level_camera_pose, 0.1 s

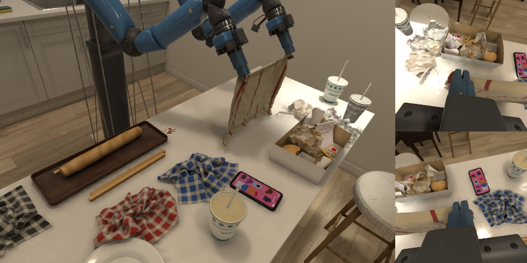R 167 327 704, 49 75 -45, -68 1 -73, 3. L 368 324 916, 49 74 -46, -68 -1 -73, 2. Base. Camera 1560, 6 63 78, 100 -9 0
R542582426549575455432501427003 L592581479549574454432499427002 B500500500

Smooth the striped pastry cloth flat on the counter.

R542582426549575455432500427004 L592581479549574454432500427004
